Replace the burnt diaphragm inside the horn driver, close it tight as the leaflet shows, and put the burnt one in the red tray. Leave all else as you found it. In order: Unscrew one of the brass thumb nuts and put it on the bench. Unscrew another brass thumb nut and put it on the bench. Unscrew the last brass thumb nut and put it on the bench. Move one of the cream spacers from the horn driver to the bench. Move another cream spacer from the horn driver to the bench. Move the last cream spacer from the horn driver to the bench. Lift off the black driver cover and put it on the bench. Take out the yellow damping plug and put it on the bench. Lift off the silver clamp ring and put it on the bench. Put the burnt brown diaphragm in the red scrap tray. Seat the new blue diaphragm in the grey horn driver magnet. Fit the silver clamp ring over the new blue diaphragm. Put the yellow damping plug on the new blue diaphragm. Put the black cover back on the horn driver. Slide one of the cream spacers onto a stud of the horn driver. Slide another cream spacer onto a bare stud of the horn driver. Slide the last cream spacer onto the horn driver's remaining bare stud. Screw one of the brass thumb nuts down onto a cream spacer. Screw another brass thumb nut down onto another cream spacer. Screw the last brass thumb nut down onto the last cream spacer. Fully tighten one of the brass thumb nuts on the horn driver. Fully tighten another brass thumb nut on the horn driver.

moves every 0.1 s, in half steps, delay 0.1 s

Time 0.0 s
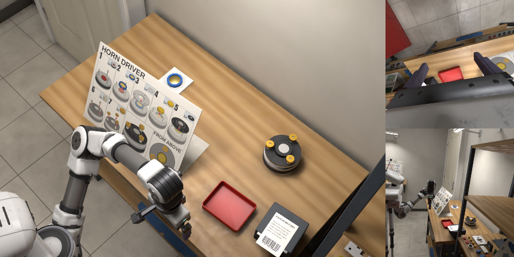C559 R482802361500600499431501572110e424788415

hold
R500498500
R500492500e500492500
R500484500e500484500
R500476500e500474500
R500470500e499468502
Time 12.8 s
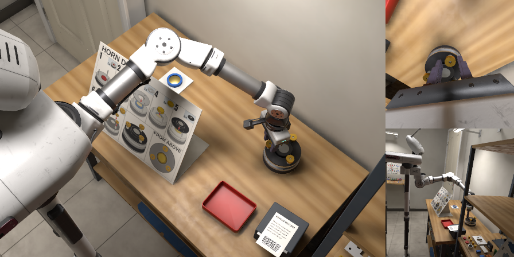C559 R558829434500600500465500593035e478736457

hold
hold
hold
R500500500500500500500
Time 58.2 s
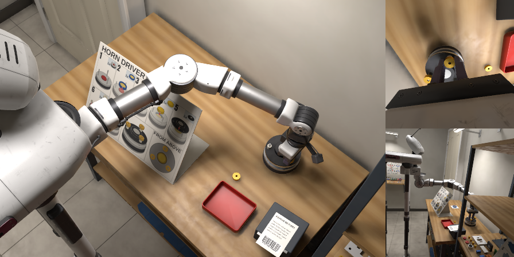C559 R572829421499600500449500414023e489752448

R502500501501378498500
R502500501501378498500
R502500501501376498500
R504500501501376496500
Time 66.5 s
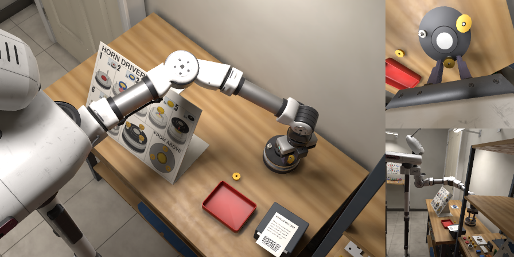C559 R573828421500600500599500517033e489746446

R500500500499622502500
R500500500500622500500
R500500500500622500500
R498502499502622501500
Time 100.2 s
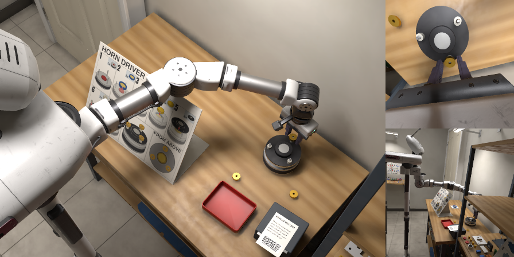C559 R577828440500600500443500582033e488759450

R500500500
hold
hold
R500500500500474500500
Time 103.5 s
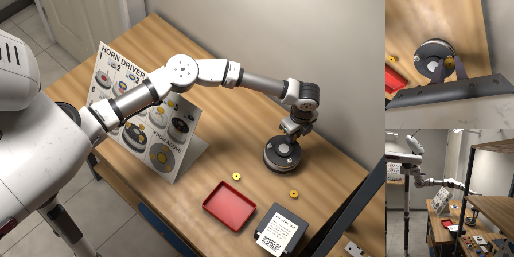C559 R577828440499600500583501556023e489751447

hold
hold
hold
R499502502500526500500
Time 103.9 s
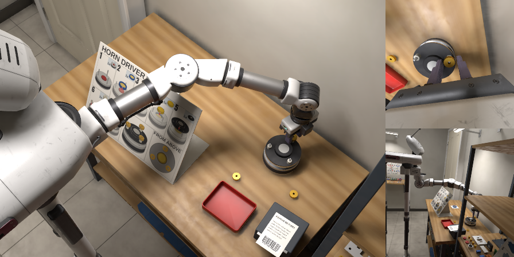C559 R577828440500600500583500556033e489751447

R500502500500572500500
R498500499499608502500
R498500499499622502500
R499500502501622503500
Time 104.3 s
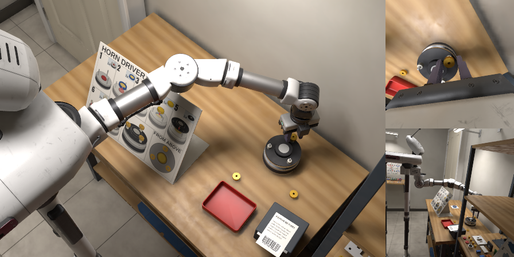C559 R577828440500600500600500507033e489753448

R500502500502622501500
R501500498500622500500
R500500500499624502500
R500500500499624502500
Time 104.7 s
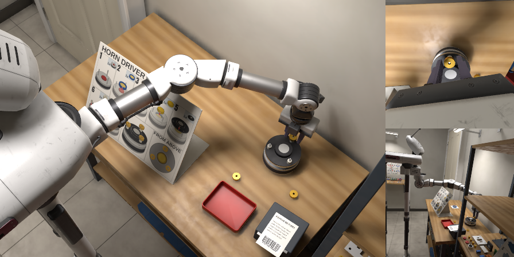C559 R577828440500600500578500437033e488754448

R500500500499622502500
R500500500499622502500
R500500500502622501500
R500500500500622500500
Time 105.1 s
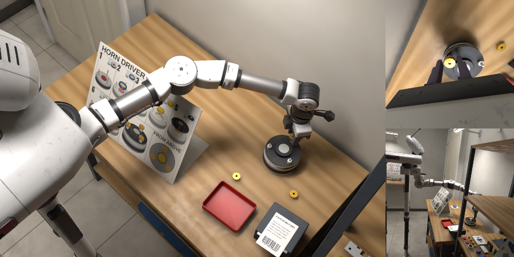C559 R577828440500600500492500400033e488756449

R500500500499622502500
R500500500499624502500
R501500498501624503500
R500500500501622503500
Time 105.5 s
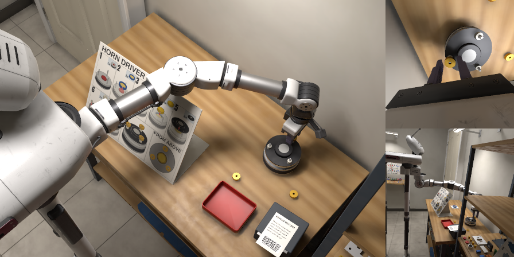C559 R577828440500600500426500432033e488757449

R500502500499622502500
R500502500499622502500
R500500500500622500500
R500498500500624500500
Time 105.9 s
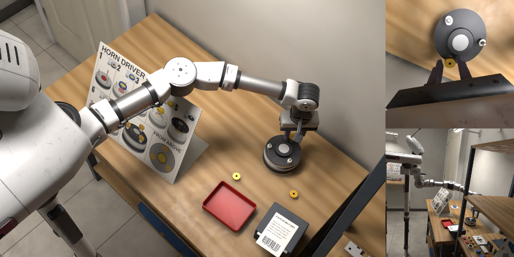C559 R577829440500600500401500511033e488758449

R500500500499624502500
R500500500501596503487
R500500500500550500500
R500500500500516500500
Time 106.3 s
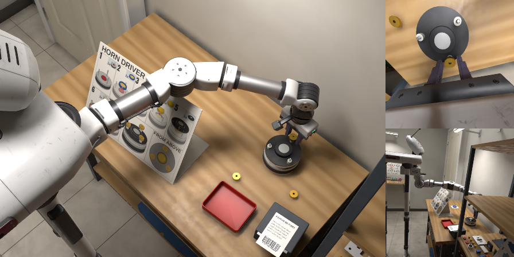C559 R577828440500600500439500579033e488759449

hold
hold
hold
R500500500500474500500
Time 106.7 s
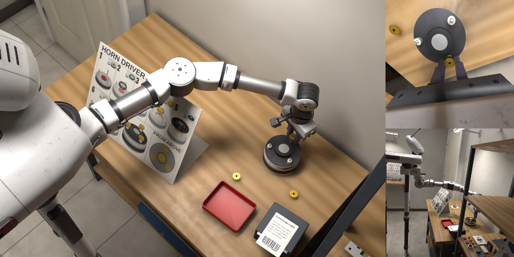C559 R577828440500600500445500583023e488759450

R500500500500428500500
R500500500500392500500
R501500498501378498500
R501500498501378498500
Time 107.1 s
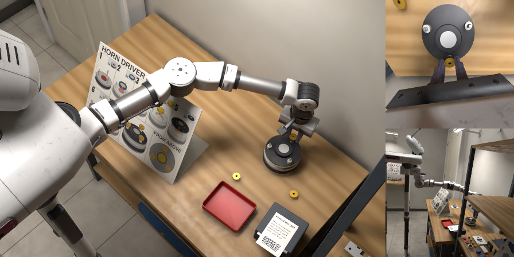C559 R577828440500600500406500535023e488758449

R501500498499378497500e500490500
R501500498499378497500
R503500499501376498500
R503500499501376498500
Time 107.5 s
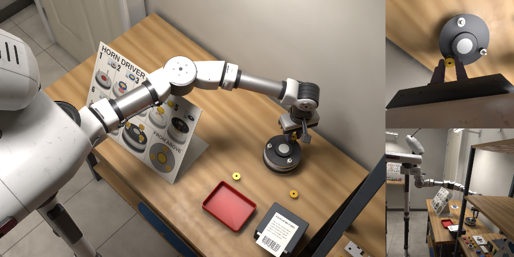C559 R577828440499600500412499452023e488757449

R503500499501378496500
R503500499501378496500
R502500501501378496500
R502500501499376497500
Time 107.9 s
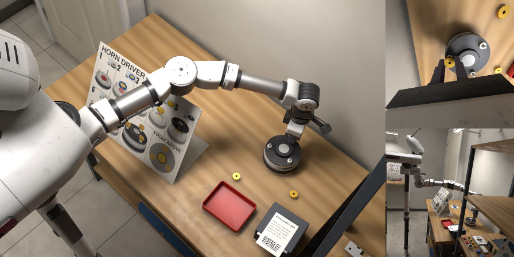C559 R577828440499600500479500402023e488756448

R502500501501376498500
R502500501501378498500
R502500501501378496500
R502500501501378496500
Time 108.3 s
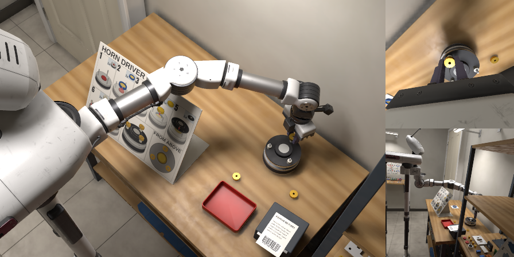C559 R577828440499600500560500420023e489755448

R502500501501376498500
R502500501501376498500e502484494
R502500501501378498500
R502500501501378498500
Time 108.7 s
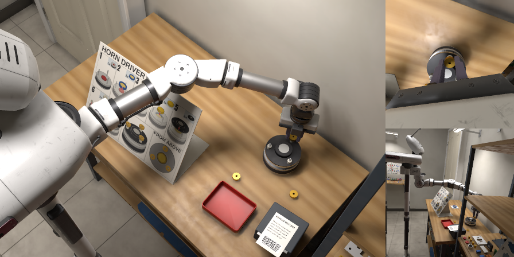C559 R577828440499600500600501493023e489752447

R502500501501376498500
R502500501501402498500
R502500501501448498500
hold
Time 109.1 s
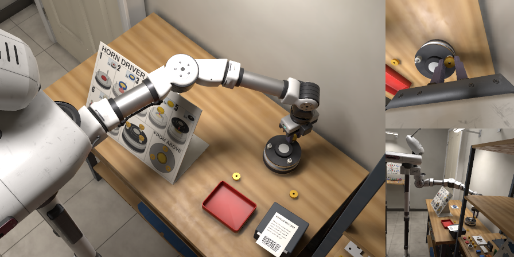C559 R577828440499600500584501554023e489751447

hold
hold
R502500501501500498509
hold
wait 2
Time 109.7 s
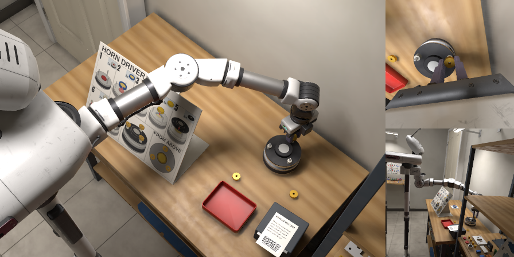C559 R577828440500600500583500556032e489751447

R500500500500526500500
R499500502500572500500
R498500499499608502500
R498500499499622502500
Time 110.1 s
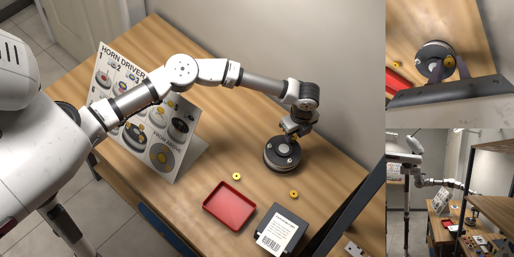C559 R577828440500600500593500537032e489751447

R500502500501622503500
R499502502502622501500
R500500500500622500500
R500498500499624502500
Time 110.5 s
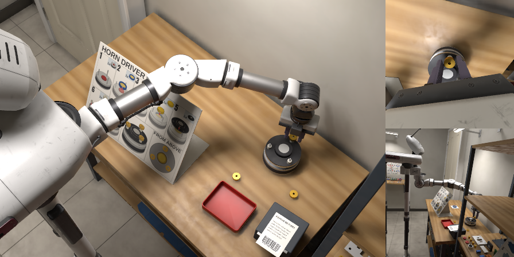C559 R577828440500600500584500446032e488753448

R501500498499624502500
R501502498499622502500
R500500500499622502500
R500500500500622500500
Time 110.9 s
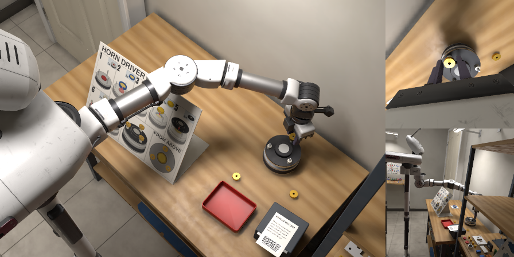C559 R577828440500600500524500403032e488755448

R500500500500622500500
R500500500501622503500
R500500500501624503500
R500500500499624502500
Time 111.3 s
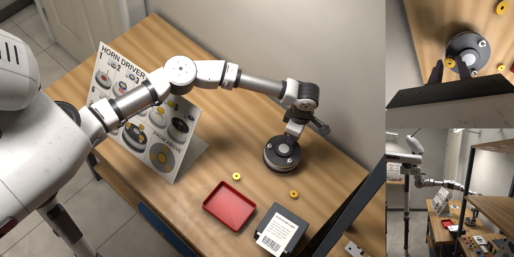C559 R577828440500600501434500425032e488756449

R500500500499622502500
R500500500499622502500
R500500500500622500500
R500500500500622500500
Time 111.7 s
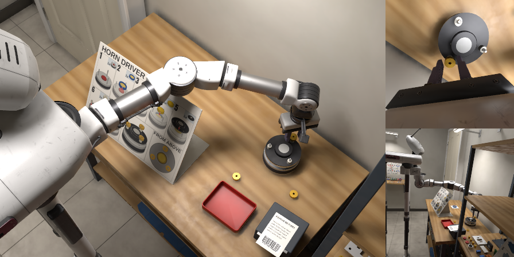C559 R577828440500600500401500490032e488757449

R500500500499622502500
R500500500501624503500
R500502500502598501488
R500500500500552500500
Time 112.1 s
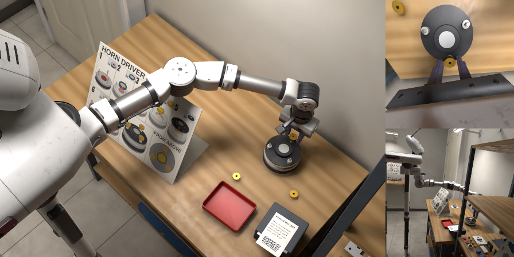C559 R577828440500600500435500576032e488758450

R500500500
hold
hold
hold
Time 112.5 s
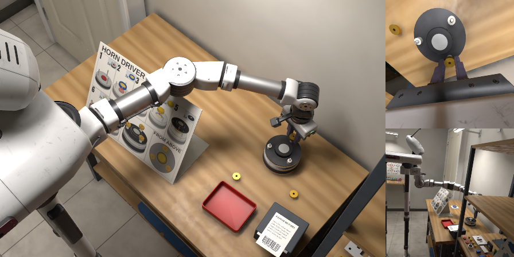C559 R577828440500600500445500583023e488759450

R500500500500474500500
R500500500500430500500
R500500500501392498500
R501500498501378498500
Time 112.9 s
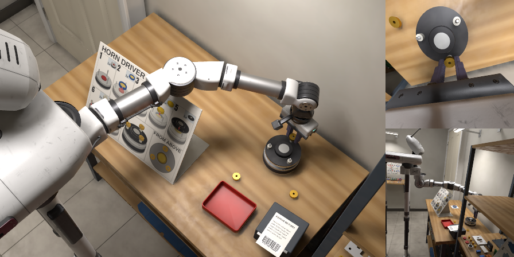C559 R577828440500600500422500563023e488758449

R501500498501378498500
R501500498499378497500
R501500498499378497500
R501500498499376497500
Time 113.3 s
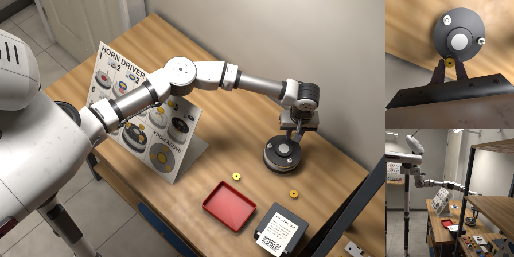C559 R577828440500600500402500482023e488757449

R503500499501376498500
R503500499501378498500
R503500499501378496500e501486498
R503500499501378496500
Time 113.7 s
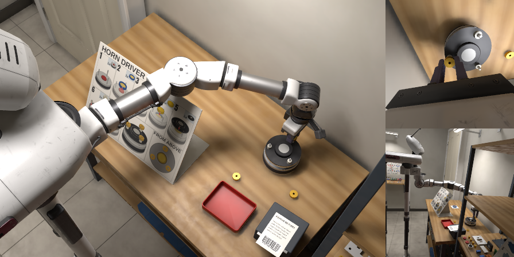C559 R577828440499600500440500420023e488757448

R502500501501378496500
R502500501501378498500
R502500501501376498500
R502500501501376496500
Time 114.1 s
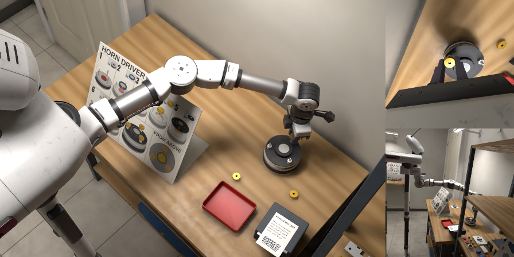C559 R577828440499600500531500405023e489754448

R502500501501376496500
R502500501501378498500
R502500501501378498500
R502500501501378498500
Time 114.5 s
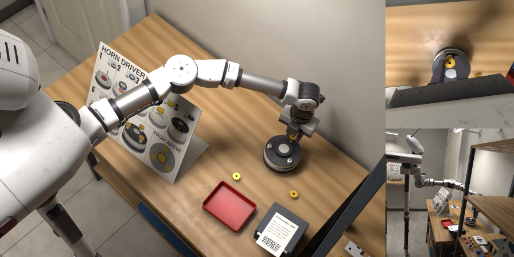C559 R577828440499600500592501462023e489753448

R502500501501376498500
R502500501501376498500
R502500501501402498500
R502500501501448498500
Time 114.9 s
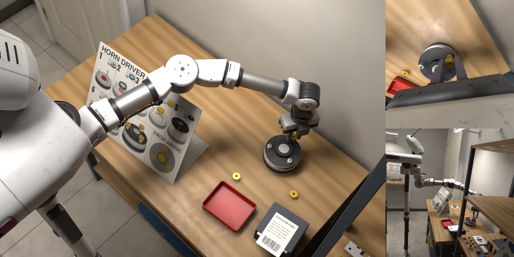C559 R577828440499600500594501535023e489752447

hold
hold
hold
R502500501501502498509
hold
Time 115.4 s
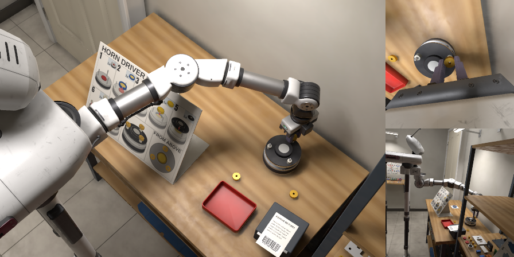C559 R577828440499600500583501556023e489751447

hold
hold
hold
R497500501
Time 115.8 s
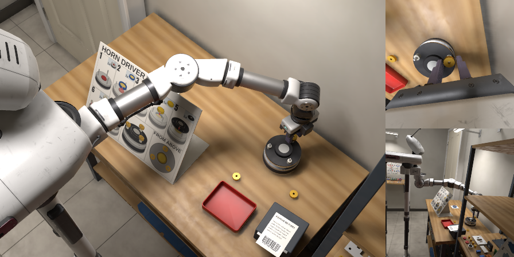C559 R577828440500600500583500555032e489751447

R497500501500524500500
R500500500500564500500
R500502500499598502500
R500502500499610502500
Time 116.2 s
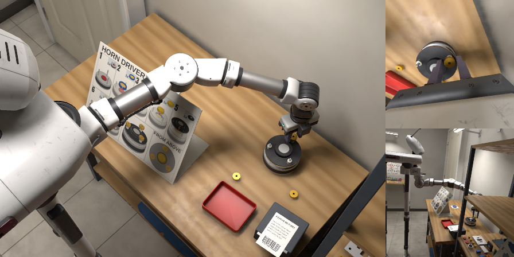C559 R577828440500600500595500530032e489752448

R500500500499612502500
R500498500500612500500
R500500500500612500500
R500502500502612501500
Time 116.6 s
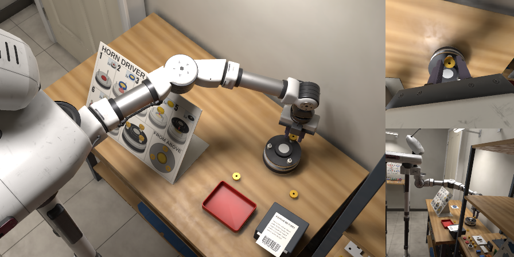C559 R577828440500600500589500454032e489753448

R500500500501614503500
R500500500499614502500
R500500500499612502500
R500500500500612500500
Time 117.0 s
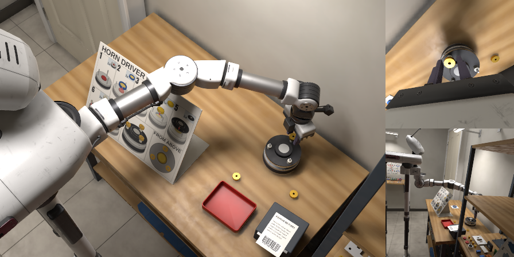C559 R577828440499600500530500405032e489755448

R501498498500612500500
R500500500499612502500
R500502500499612502500
R500502500499612502500
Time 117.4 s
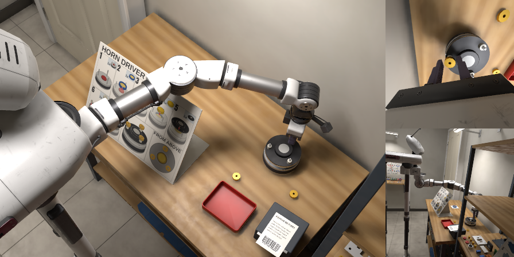C559 R577828440500600500454500411032e488756449

R500500500500590500488
R500498500500548500500
hold
R500500500
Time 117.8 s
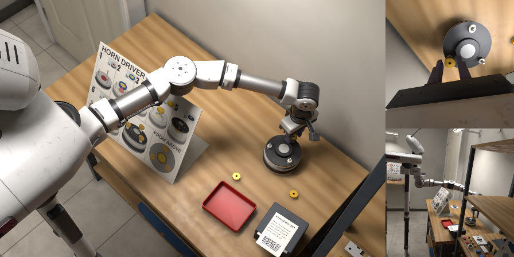C559 R577828440500600500417500445028e488757449

hold
hold
R502500501500474500500
R500500500501428498500
R500500500501390498500
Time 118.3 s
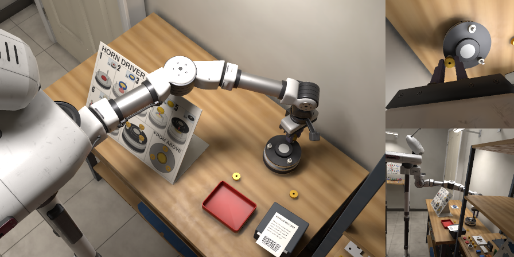C559 R577828440500600500424500435023e488757449

R500500500501376498500
R500500500501374498500
R500500500501376498500
R500500500501376498500
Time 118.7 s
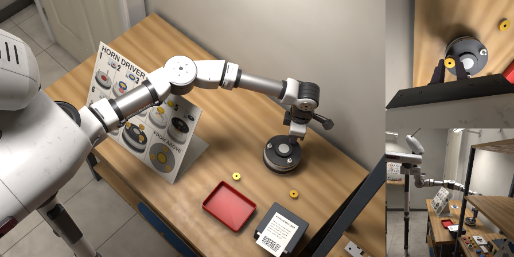C559 R577828440500600500488500401023e488756449

R500500500501376498500e501486496
R500500500501374498500
R502500501501374498500
R500500500498374499500
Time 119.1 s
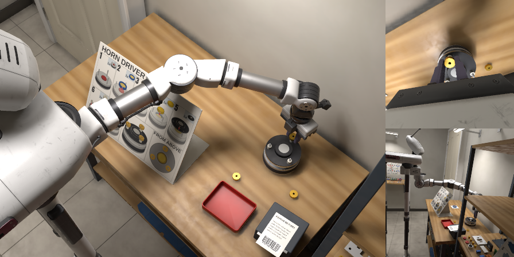C559 R577828440500600500576500435023e489753448

R500500500499376497500
R500500500501402498500
R500496500500448500500
hold
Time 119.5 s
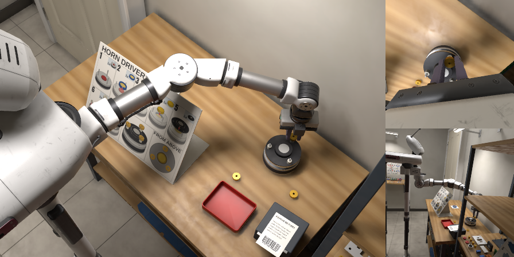C559 R577828440500600500600500504023e489752448

R500496500500498500500
R500500500
hold
hold
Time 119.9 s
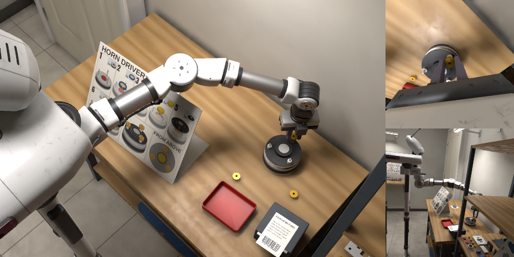C559 R577827440500600500600500507023e489752448

R500486500
R497472503
R485468520500496500500
R469478543500492500500
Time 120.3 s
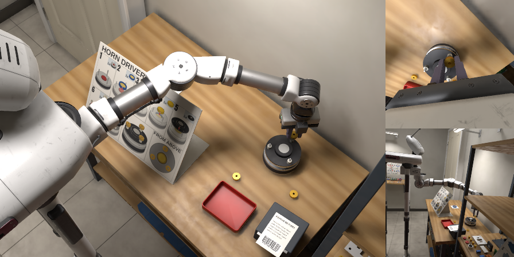C559 R577824440500600500600500506023e488750448

R452500569500486500500
R439522583500480500500
R439550583500478500500
R447572571499478502500
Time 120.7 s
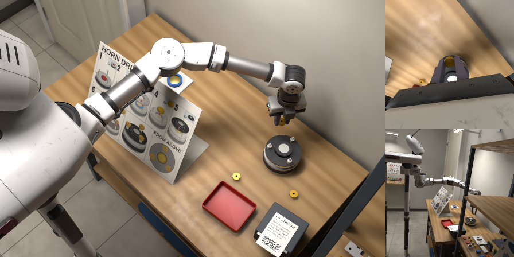C559 R567825454500600500598500518023e480748458

R462590551499480502500
R474596534500482500500
R486580517500488500500
R495556509
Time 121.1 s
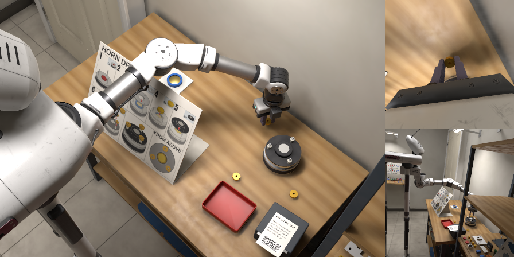C559 R560843464500600500595500531023e474755464

R500526500
R501510498
hold
R500502500
